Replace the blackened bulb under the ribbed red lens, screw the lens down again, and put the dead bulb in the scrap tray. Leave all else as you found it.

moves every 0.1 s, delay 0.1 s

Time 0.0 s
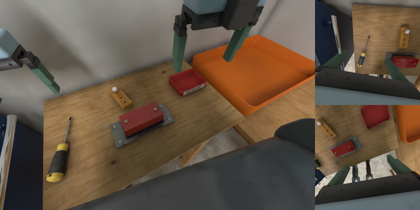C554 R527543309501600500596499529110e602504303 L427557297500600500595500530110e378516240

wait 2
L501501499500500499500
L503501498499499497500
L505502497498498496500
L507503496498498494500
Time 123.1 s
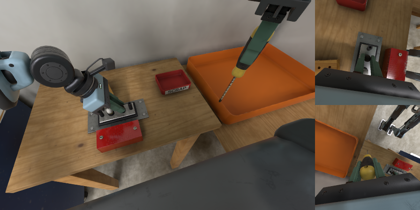C554 R548538307502600498440499420032e616515298 L471591313545588514530500405017e389526258

L499490501
L499487501
L501486501500499500500
L505479504500498500500e505487501
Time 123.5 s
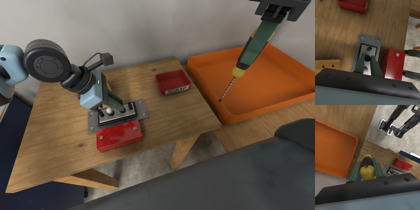C554 R548538307502600498440499420032e616515298 L471586314545588514531500405017e389524257

L512472509500497500500e512481505
L525480518500492500500
L538495527500488501500
L544501532501487500500e544492529
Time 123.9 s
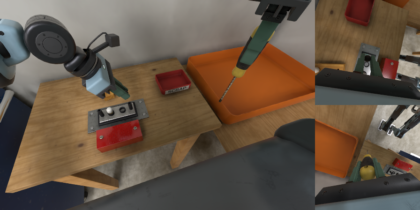C554 R548538307502600498440499420032e616515299 L481578321542589519541500409017e399517264

L544502533501487500500e546491525
L543502532501486500500e549496524
L543503532500486500500e551499521
L543502532500486500500e553501518
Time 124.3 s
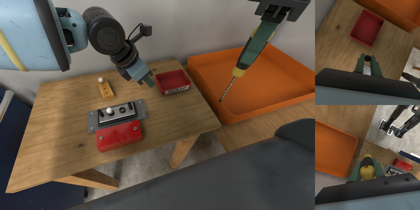C554 R548538307502600498440499420032e616515298 L500579335538589527558500419017e420515274

L542502532501487500500e554504515
L537503528501488500500e550506511
L529502522501490500500
L519500515501494500500
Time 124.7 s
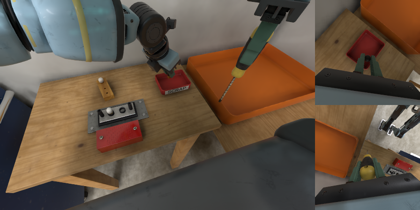C554 R548539307502600498440499420032e616515298 L516580347532589533572500430017e441518279

L510501508501497500500
L504500504e502508501
L501500501500499500500e499508502
hold
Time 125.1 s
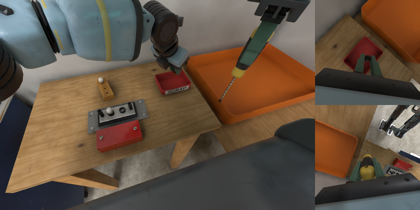C554 R548539307502600498440499420032e616515298 L519580350531588535574500433017e445521280

L500500500
hold
hold
L500516501
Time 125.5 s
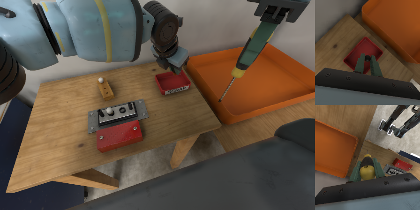C554 R548539307502600498440499420032e616515298 L519581350531588535574500433017e445521280

L500530502
L500530501500500499500
L499522501
L499516500
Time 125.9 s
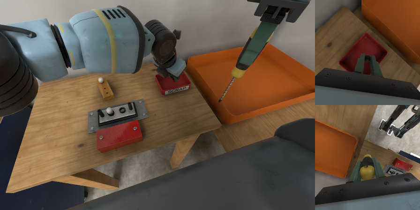C554 R548539307502600498440499420032e616515298 L519592350532588535574500433017e445528281

L500512500
L500507500
L500502500500500500523
hold
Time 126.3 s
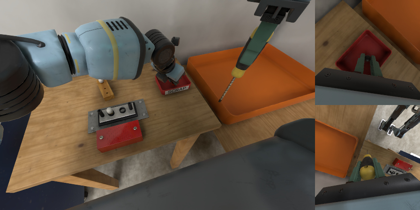C554 R548539307502600498440499420032e616515299 L519595350532588535574500433021e445530282

L500501500
hold
hold
hold
L500482500e500487499
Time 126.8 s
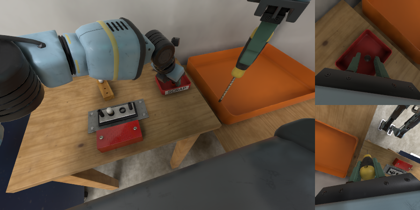C554 R548539307502600498440499420032e616515298 L519596350532588535574500433040e445530282

L497466500500501501500e498480497
L484465500498503503500e488482495
L469476499496506505500e481488496
L456486501496509506500e476492497
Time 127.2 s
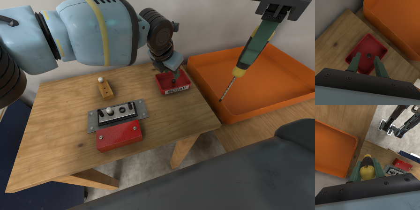C554 R548538307502600498440499420032e616515298 L512582350530590531571501429040e440522280

L450496500495510508500
L449499500494510509500
L449499500494510509500
L448499500495510508500
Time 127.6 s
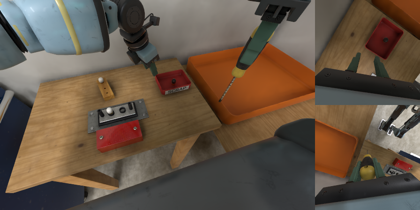C554 R548539307502600498440499420032e616515298 L490581350522596520559503419040e430523279

L448499500495510508500e483499496
L447498500494510508500e487497496
L448498500494510509500e489499496
L448498500495510509500e490499497
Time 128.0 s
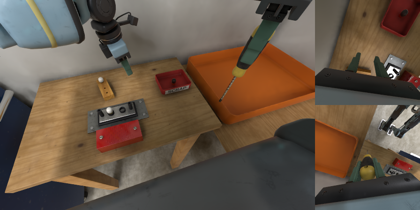C554 R548538307502600498440499420032e616515298 L467580350512599509545502411040e423522277

L449499500495510509500
L455498501496509507500
L464499500496507506500
L476499500497505504500
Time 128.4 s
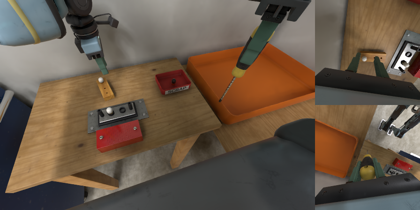C554 R548538307502600498440499420032e616515298 L447579350503600501533500405040e420523276

L487499500
L495500500500501501500
L498500500
L500500501500500501500
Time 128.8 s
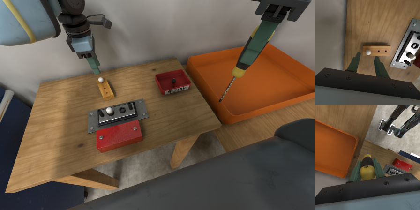C554 R548538307502600498440499420032e616515298 L444579350501600500530500405040e420523276

hold
L500500500
hold
L500502499
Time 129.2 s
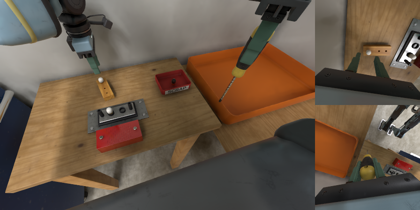C554 R548538307502600498440499420032e616515298 L444579350500600500530500405040e420523276

L499511498
L498521496
L498524497e493508499
L500522498e497506500
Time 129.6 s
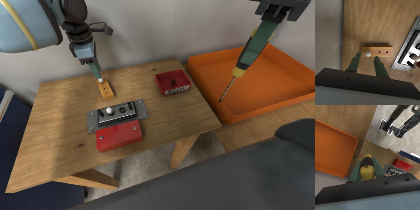C554 R548539307502600498440499420032e616515298 L443587349500600500530500405040e417526276

L501520499
L500518500
L499510500
hold
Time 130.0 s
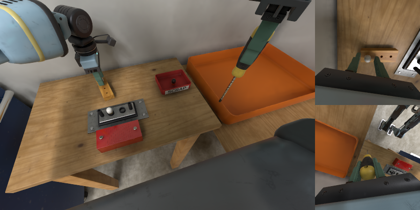C554 R548538307502600498440499420032e616515298 L443594348500600500530500405040e417529276

hold
L501500500500500500460
hold
L500500500
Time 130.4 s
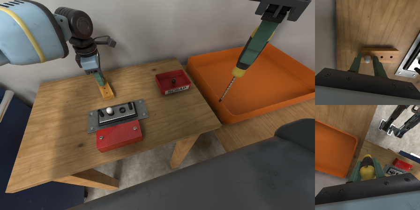C554 R548538307502600498440499420032e616515298 L443594348500600500530500405019e417529276

hold
hold
hold
L500494500
L500486500
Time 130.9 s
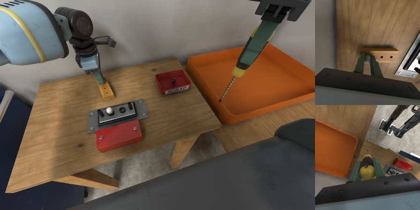C554 R548538307502600498440499420032e616515298 L443593348500600500530500405018e417529276

L501474498
L504466494
L515474481e491477491
L526488467e485480489
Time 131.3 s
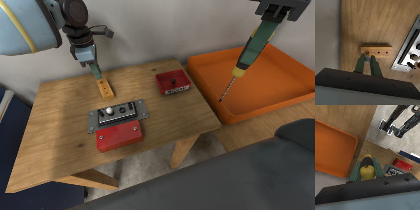C554 R548538307502600498440499420032e616515298 L445582346500600501530500405018e415521274

L530497459e484483488
L531500458e488486490
L532501458e491490492
L532501458e496491495
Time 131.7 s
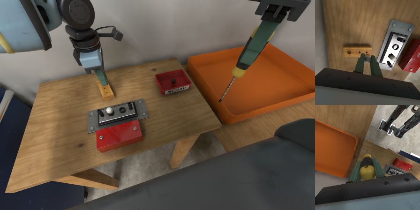C554 R548538307502600498440499420032e616515298 L458580329500600501530501405018e409515269

L529502461e501490497
L525501467e502492498
L515503481e502497500
L505503494
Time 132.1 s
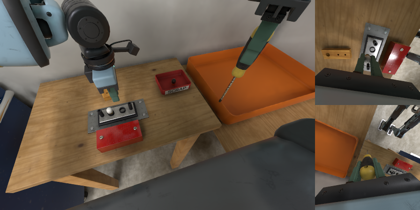C554 R548539307502600498440499420032e616515298 L470581314500600500530501405018e409512268

L501504500
L500504501
L500504500
L500504500
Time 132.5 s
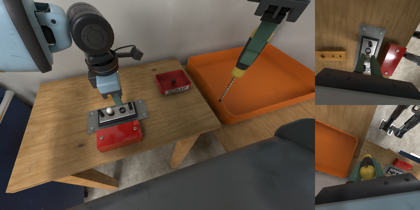C554 R548539307502600498440499420032e616515298 L470583313500600500530500405018e409513269

hold
hold
hold
L501511499
